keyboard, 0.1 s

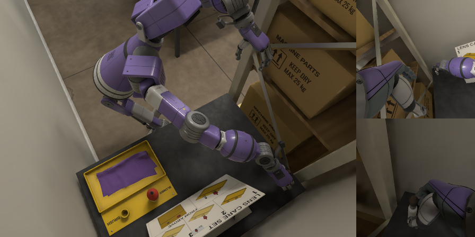R 462 1052 241, 40 89 22, 46 1 -89, 40, tips 15 19 124, 21 74 125, 4 74 125, -12 75 122. L 252 667 558, 4 99 -10, -82 9 56, 74, tips 15 -2 124, 21 -92 126, 4 -92 125, -13 -92 122. Base. Camera 1110, -1 90 45, 100 1 0

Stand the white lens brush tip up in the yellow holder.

R> d1 f1 x1 middle 0 -1 0 L> x1
